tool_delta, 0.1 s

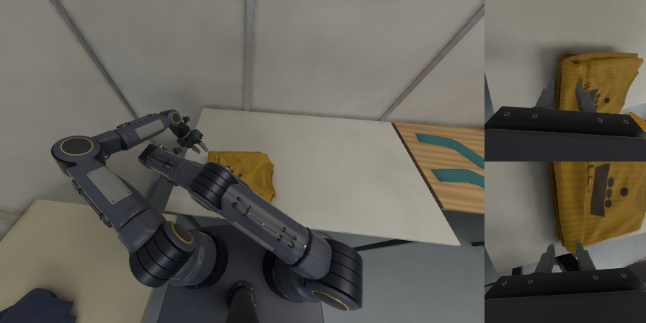R -217 659 317, 41 91 -3, 91 -41 -6, 38. L -206 659 511, 41 91 -2, 91 -41 -5, 38. Base. Head 6 56. Camera 795, 0 83 56, 100 0 0

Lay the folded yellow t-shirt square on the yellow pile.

R500506488505499500500 L500507487506500500500 B500500500
